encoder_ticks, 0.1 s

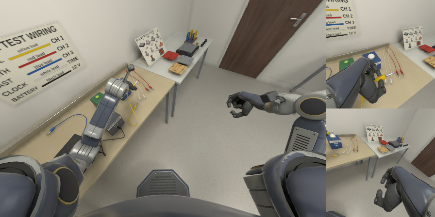R joints 84 46 -47 124 72 -102 19, 373 -298 306, 0 34 -94, 100 0 0, 9, tips 18 30 106, 18 64 108, 6 43 74, -10 40 66, -22 39 60. L joints 34 38 -53 101 4 -80 87, 602 167 240, 45 -41 -79, -68 -74 0, 1, tips 17 -34 106, 18 -57 108, 6 -45 63, -10 -43 56, -22 -42 51. Torso joints 669. Base. Camera 106 -2 701, 58 -1 -81, -2 -100 0
3009,2567,1518,3456,2868,883,2268,9,18,30,106,18,64,108,6,43,74,-10,40,66,-22,39,60,2431,2485,1446,3196,2099,1138,3034,1,17,-34,106,18,-57,108,6,-45,63,-10,-43,56,-22,-42,51,669,0,0,2048

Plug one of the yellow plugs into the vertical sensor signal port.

3010,2565,1516,3456,2866,884,2266,9,18,29,106,18,64,108,6,43,74,-10,40,66,-21,39,59,2453,2545,1504,3233,2225,1135,2975,0,18,-42,102,19,-49,104,6,-45,63,-10,-43,56,-22,-42,51,670,0,0,2048
